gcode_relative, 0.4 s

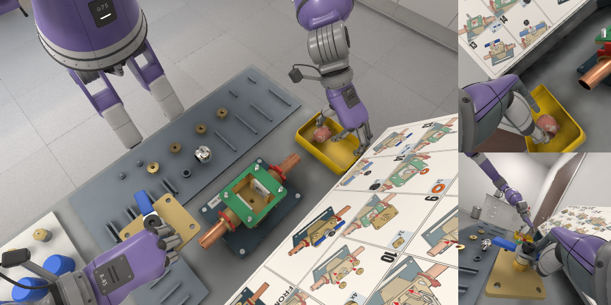R 519 -184 143, -7 46 -89, 25 87 43, 0, tips 15 45 121, 24 52 124, 5 42 119, -11 43 56. L 560 253 42, 6 0 -100, -99 12 -6, 66, tips 15 3 124, 17 -49 124, 4 -106 125, -12 -107 121. Base. Camera 655 -160 605, -37 30 -88, 66 75 -2

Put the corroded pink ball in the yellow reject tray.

T1 M100 (thumb) 1.0 0.6 0.1
T1 M100 (index) -1.1 -1.0 -0.8
T1 M100 (middle) -1.0 -0.4 -0.8
T2 G91 G1 X0.9 Y-0.3 Z40.0 A0.0 B-0.2 C0.0 S65.6
